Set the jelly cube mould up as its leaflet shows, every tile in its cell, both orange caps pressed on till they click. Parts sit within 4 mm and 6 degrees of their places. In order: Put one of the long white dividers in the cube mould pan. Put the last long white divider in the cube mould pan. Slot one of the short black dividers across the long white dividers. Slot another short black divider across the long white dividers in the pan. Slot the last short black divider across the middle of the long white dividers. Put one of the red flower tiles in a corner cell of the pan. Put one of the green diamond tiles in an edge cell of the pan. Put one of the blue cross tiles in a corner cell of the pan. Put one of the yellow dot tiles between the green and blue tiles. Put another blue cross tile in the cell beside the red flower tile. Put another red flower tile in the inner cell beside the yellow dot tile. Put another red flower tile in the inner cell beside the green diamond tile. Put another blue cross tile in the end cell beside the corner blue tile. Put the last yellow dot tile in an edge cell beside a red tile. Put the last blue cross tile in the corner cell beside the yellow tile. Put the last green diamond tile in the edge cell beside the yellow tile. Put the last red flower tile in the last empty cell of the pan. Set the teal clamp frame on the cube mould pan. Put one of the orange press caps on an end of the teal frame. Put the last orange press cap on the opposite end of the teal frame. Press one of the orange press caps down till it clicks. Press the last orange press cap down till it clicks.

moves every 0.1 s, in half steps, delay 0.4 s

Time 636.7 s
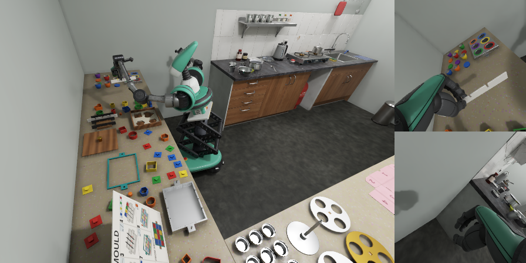C539 R477695810505600504570493571011t515534624i524560625m506560625r490540566l478539559e508662722 L346661609500600500563500422000t516460624i524448626m507447625r490457556l478458551e406662540

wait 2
R498498500
hold
R500500500
hold
B500502503
B498507512
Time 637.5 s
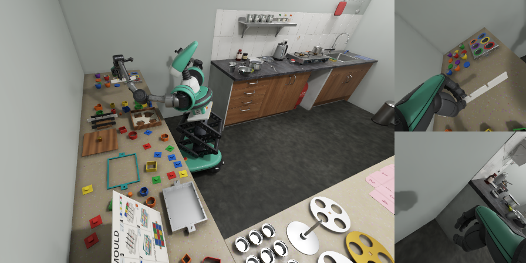C539 R477694810506600505570492571011t515534624i524560625m506560625r490540566l478539559e508662722 L346661609500600500563500422000t516460624i524448626m507447625r490457556l478458551e406662540

B495513525
B493520538
B491527549
B488532558
B486536566
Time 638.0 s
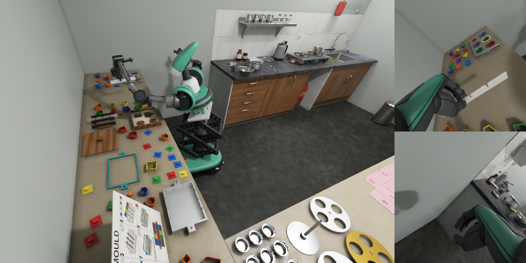C539 R472695808505600505568493573011t515534624i524560625m506560625r490540566l478539559e506662721 L346662604500600500564500424000t516460624i524448626m507447625r490457556l478458551e407662537

B485538571
B485539574
B485539574
B485539572
Lt503484494i497509496 B486536567
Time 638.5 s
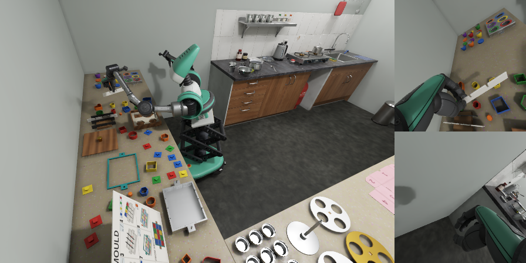C539 R430695776504600506551493585011t515534624i524560625m506560625r490540566l478539559e484662701 L350661549500600500579500439000t516460624i524448626m507447625r490457556l478458551e422662501

B488532560
B490527551
B493522541
B495515529
B497508515
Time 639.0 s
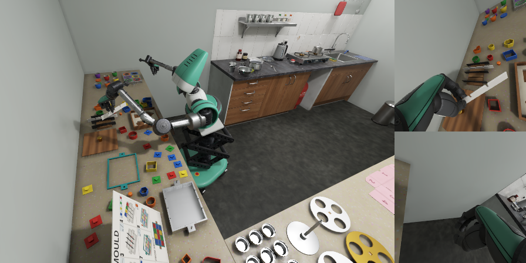C539 R389694724502600508527492596011t515534624i524560625m506560625r490540566l478539559e460662666 L373661485499600500593501462000t516460624i524448626m507447625r490457556l478458551e455662457

B500504507
L499498506498500498500 B503506512
B504513524
B506521538
B508528549
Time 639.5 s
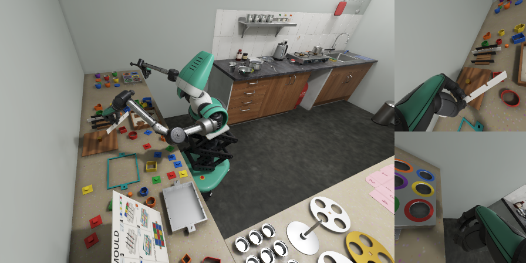C539 R376694700501600508516492598011t515534624i524560625m506560625r490540566l478539559e452662647 L388661460499600500596501473000t516460624i524447626m507447625r490457556l478458551e476662439

B509533559
L500500498 B509536566
B510538571
B510540574
B510541574
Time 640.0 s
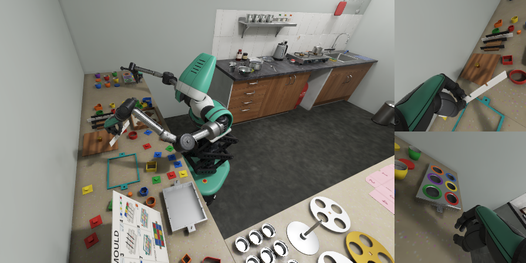C539 R358695667500600507502493600011t515534624i524560625m506560625r490540566l478539559e443662628 L401661431500600499599499486000t516460624i524447626m507447625r490457556l478458551e489662424

B510540572
B510537568
B509533562
B508528552
B506522541
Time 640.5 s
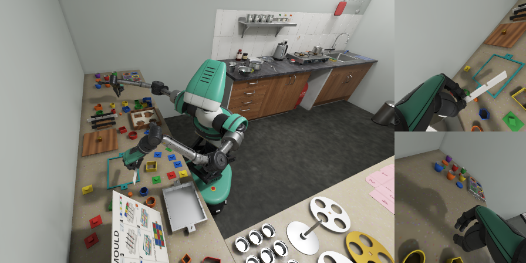C539 R337695592499600508475492597011t515534624i524560625m506560625r490540566l478539559e429662579 L442662377501600500599500514000t516460624i524447626m507447625r490457556l478458551e528662395

B505516529
B503509517
hold
Lt502484494
hold
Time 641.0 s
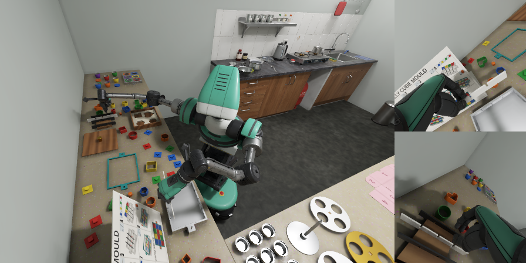C539 R335694535497600507456492590011t515534624i524560625m506560625r490540566l478539559e428662538 L482662345500600500594500533000t516460624i524447626m507447625r490457556l478458551e564662380

hold
hold
hold
hold
hold
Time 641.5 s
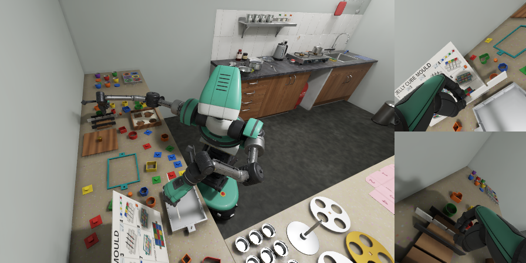C539 R335695531497600507455492589011t515534624i524560625m506560625r490540566l478539559e428662533 L485661344501600500594500535000t516460624i524447626m507447625r490457556l478458551e569662378

R499508508
R499516512
R499528510
R499538506
R500532502
